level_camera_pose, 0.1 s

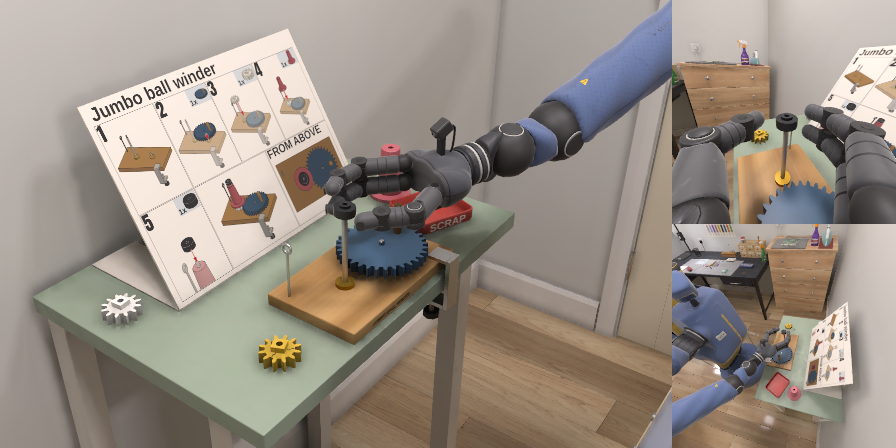R 15 508 893, -86 6 -51, -51 0 86, 52, tips 0 -38 177, 15 36 178, -15 36 178. Base. Camera 651, -1 51 86, 100 1 0
R504627473414506449449500586052t500500500i500500500m500500500 B500500500

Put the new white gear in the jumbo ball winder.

R504627473414506449449500586049t500504500i500496500m500496500
